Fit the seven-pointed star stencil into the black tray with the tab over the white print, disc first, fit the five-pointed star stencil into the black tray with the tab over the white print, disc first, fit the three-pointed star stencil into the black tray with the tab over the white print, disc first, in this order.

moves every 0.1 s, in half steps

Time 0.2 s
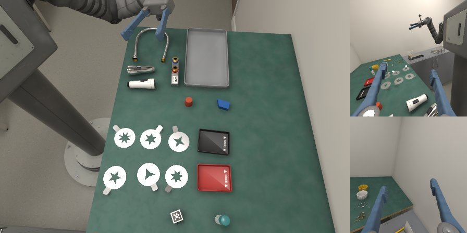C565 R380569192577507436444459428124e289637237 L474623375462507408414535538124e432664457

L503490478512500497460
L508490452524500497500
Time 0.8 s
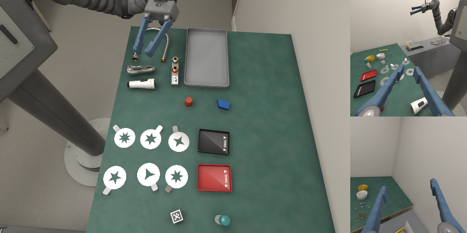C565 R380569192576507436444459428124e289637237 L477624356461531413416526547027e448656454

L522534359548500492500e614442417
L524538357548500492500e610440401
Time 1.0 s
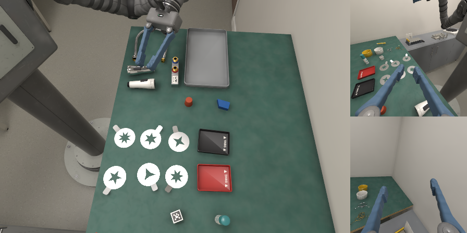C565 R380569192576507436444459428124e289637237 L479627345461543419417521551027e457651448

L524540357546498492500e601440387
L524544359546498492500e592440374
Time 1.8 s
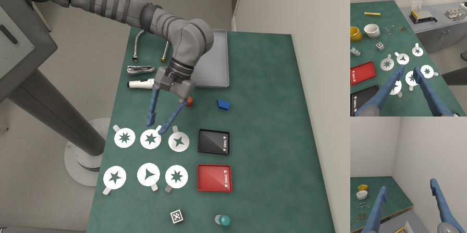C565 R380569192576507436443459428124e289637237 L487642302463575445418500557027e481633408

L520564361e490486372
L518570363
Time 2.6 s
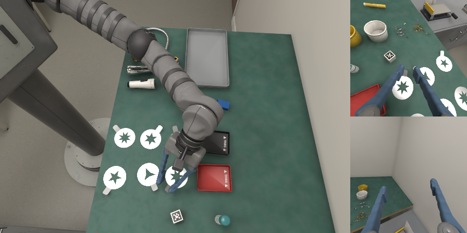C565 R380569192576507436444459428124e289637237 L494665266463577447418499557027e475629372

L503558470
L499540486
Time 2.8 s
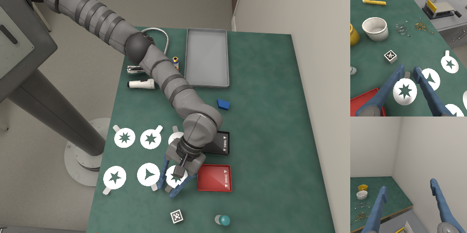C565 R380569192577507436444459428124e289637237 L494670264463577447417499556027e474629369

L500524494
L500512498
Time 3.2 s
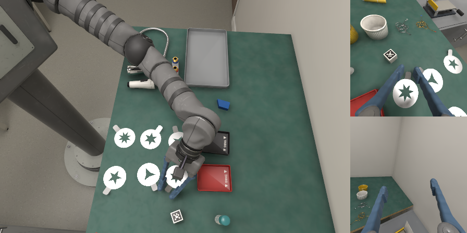C565 R380569192577507436444459428124e289637237 L494672263464577447417500556027e473631368

hold
L498512498
L498522496
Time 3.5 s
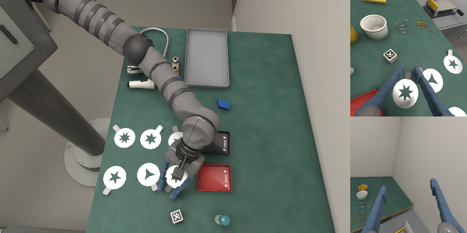C565 R380569192577507436444459428124e289637237 L494672263464577447417500556027e473631368

L498526496
L498520498
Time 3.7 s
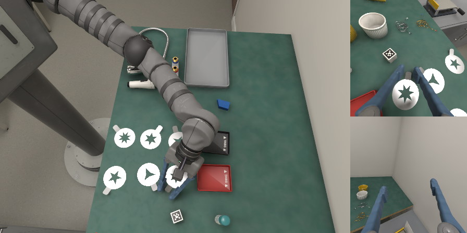C565 R380569192577507436444459428124e289637237 L494675263464577447417500556027e472631368

L500512500
hold
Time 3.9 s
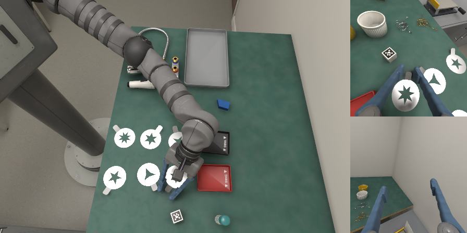C565 R380569192577507436444459428124e289637237 L494676263464577447417500556027e472632368

hold
L500500500500500500484
hold
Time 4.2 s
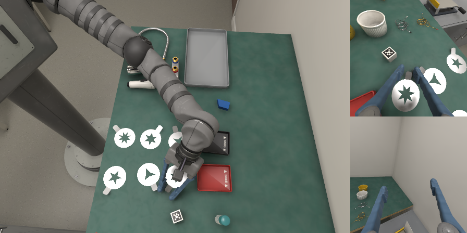C565 R380569192577507436444459428124e289637237 L494676263464577447417500556027e472632368

hold
hold
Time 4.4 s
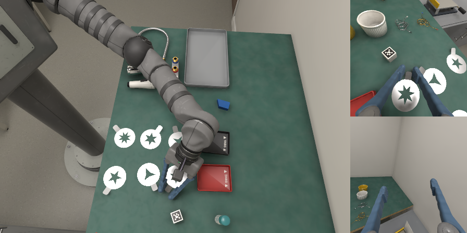C565 R380569192577507436444459428124e289637237 L494676263464577447417500556017e472632368

hold
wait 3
L502484502e500500500
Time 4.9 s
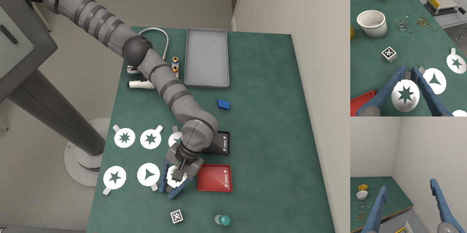C565 R380569192577507436444459428124e289637237 L494676263464577447417500556017e472632368

L506468504500496500500
L514454509500488500500
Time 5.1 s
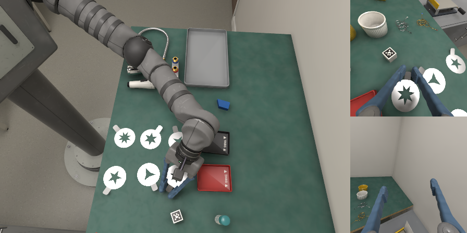C565 R380569192577507436444459428124e289637237 L494674263464577447417500556017e472632368

L525452515500476500500
L533454521498466500500
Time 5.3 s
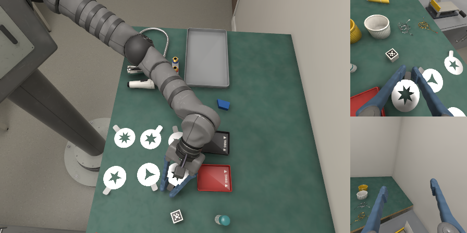C565 R380569192577507436444459428124e289637237 L496670264467577445414500552017e473632370

L539460524498456500500
L543464526498452500500
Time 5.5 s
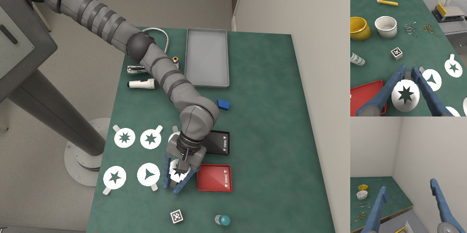C565 R380569192577507436444459428124e289637237 L499667266473577441409500542017e474634375

L545470528498448500500e502538554
L547472530498448498500e502532552
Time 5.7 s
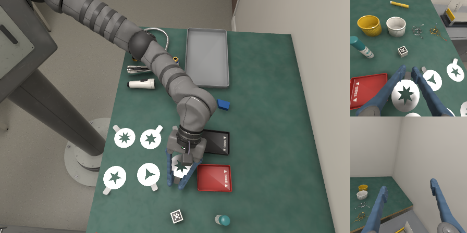C565 R380569192577507436444459428124e289637237 L502664268482576438404501529017e475637379

L550478534498448498500e506522554
L552480534498448498500e513510555
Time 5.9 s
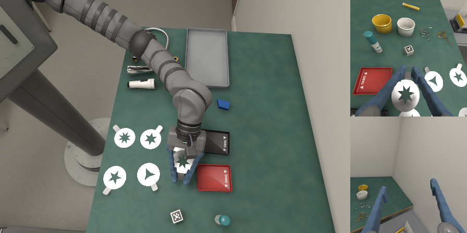C565 R380569192577507436444459428124e289637237 L506662271491576436401501515017e475639383

L552482536498448500500e519498557
L552486534498448500500e521488557
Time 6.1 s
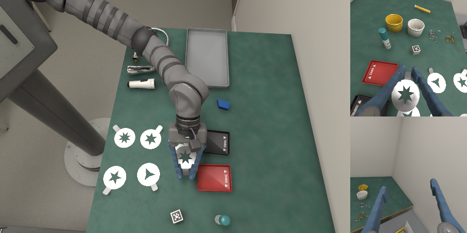C565 R380569192577507436444459428124e289637237 L510661274501576435400502500017e476639388

L552488536498448500500e525480555
L552490536498448500500e526472553
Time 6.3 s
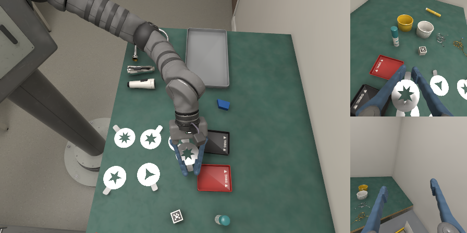C565 R380569192577507436444459428124e289637237 L514660277510576435401502486017e477638392

L554492536498448500500e526466547
L554494538498448500500e526460543
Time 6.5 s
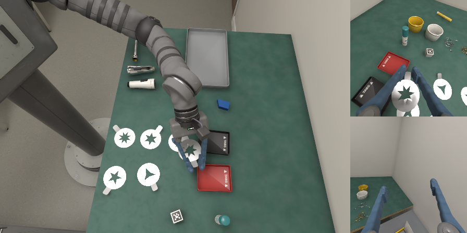C565 R380569192577507436444459428124e289637237 L518659280520575437404502472017e479636396

L554496538498448498500e526456537
L552496538498448498500e523452531
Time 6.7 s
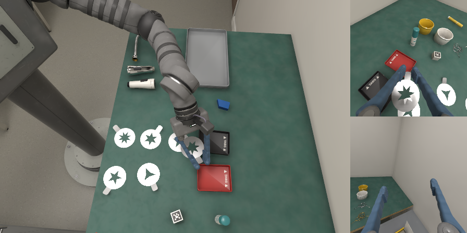C565 R380569192577507436444459428124e289637237 L522659283528575440409502459017e481632399

L552498538498448498500e523450523
L552500538498448500500e521448515
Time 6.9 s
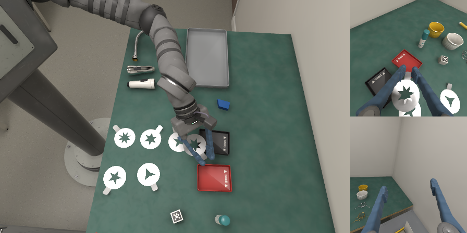C565 R380569192577507436444459428124e289637237 L526659286537574444416502446017e483629401

L554502540500448500500e520444509
L552504540500448500500e518442501
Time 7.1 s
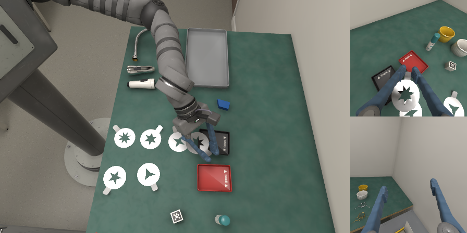C565 R380569192577507436444459428124e289637237 L530659289545574450424501435017e485625403

L552508540500448500500e518440495
L552510540498446500500e513444487
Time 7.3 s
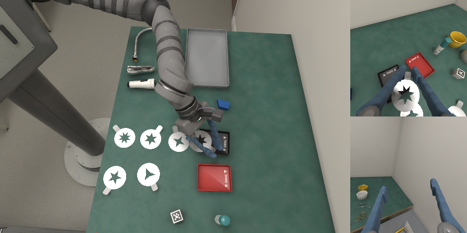C565 R380569192577507436444459428124e289637237 L534659292551574456434502425017e486620402

L552512540498446500500e511444481
L550516540498446500500e509442474
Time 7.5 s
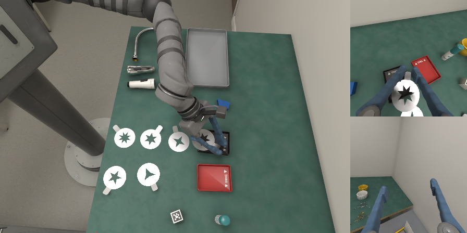C565 R380569192577507436444459428124e289637237 L538661295557574464446501416017e487616401

L548518538500448498500e507442468
L546526536500448498500e504448460
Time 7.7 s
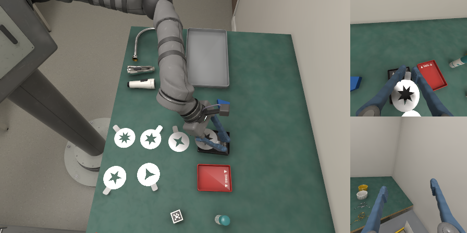C565 R380569192577507436444459428124e289637237 L542662299562573472459500409017e488611399

L542530534500452498500e500460454
L531534525500460500500e496476458
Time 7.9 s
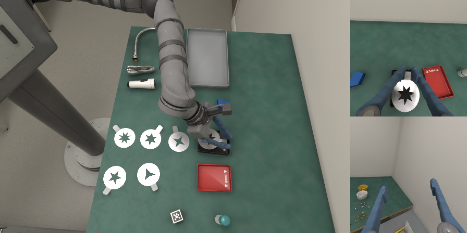C565 R380569192576507436444459428124e289637237 L545664301566573481471501404017e488608396

L521530519500470500500e496486466
L510524510500482500500e497490476
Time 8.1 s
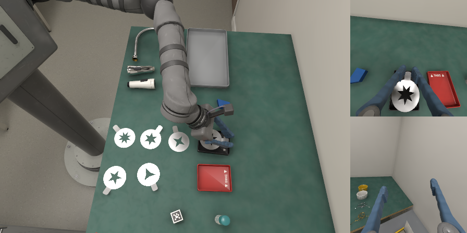C565 R380569192577507436444459428124e289637237 L547667303567573487481500402017e488606393

Le499490486
L500508502
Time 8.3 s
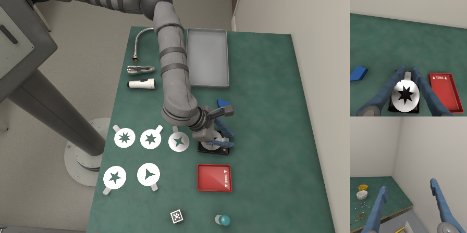C565 R380569192577507436444459428124e289637237 L548668304568573490484501401017e488606391

hold
hold
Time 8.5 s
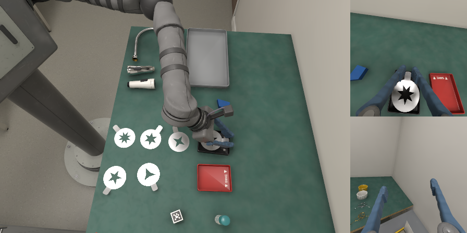C565 R380569192577507436444459428124e289637237 L548669304568573490485500401017e488605391

L500500500
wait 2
L502506498
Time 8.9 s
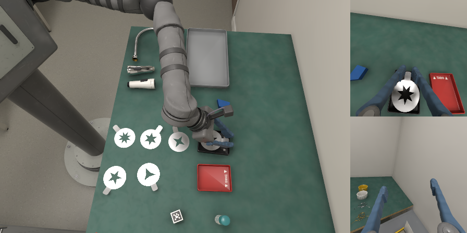C565 R380569192577507436444459428124e289637237 L548669304568573490485501401017e488605391

L502514498e500496494
L500522498e500496494
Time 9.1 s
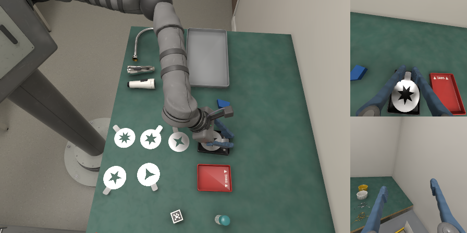C565 R380569192577507436444459428124e289637237 L548670304568573490485501401017e487605391

L500524498e500494494
L498520498e500494494
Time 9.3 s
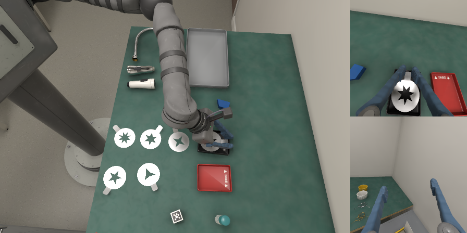C565 R380569192577507436444459428124e289637237 L548672304568573490485501401017e487605390

L498516498500500500511e500492496
Le500492498
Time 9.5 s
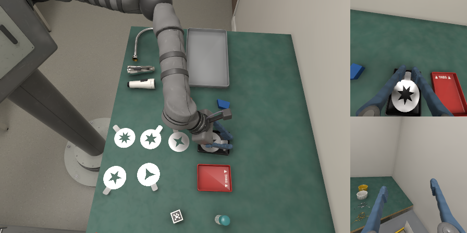C565 R380569192577507436444459428124e289637237 L548673304568573490485501401017e487604389

L500506500
hold
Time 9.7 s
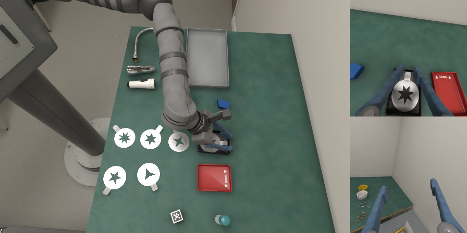C565 R380569192577507436444459428124e289637237 L548674303568573490485501401028e487604389

hold
hold
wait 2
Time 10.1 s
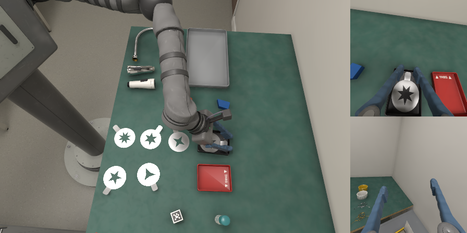C565 R380569192577507436444459428124e289637237 L548674303568573490485501401028e487604389

L492486498500502500505e502478500
L482470495e502458498
